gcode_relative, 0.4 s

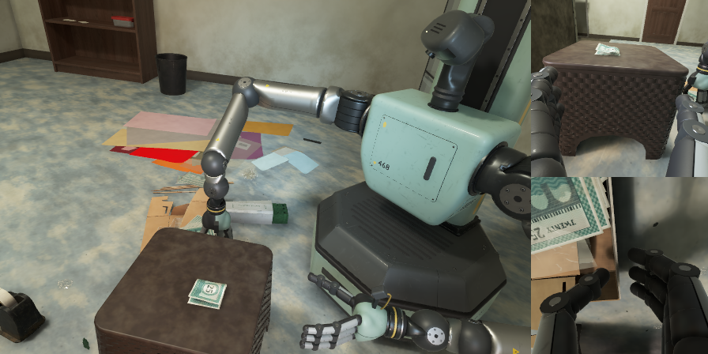R 453 -377 56, -1 1 -100, -88 47 1, 21, tips 0 -20 145, 23 18 147, 0 18 147, -23 19 147. L 475 83 267, 69 -72 -1, -72 -69 0, 126, tips 0 76 145, 23 -74 147, 0 -74 147, -23 -74 147. Camera 857 370 841, -53 -68 -51, -81 57 8

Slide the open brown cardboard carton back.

T1 G91 G1 X0.0 Y0.0 Z0.0 A0.0 B0.0 C0.0 S4.8
T1 M100 (thumb) 0.0 5.0 0.0
T1 M100 (index) 0.0 -6.4 0.1
T1 M100 (middle) 0.0 -6.2 0.1
T1 M100 (ring) 0.0 -6.8 -0.3
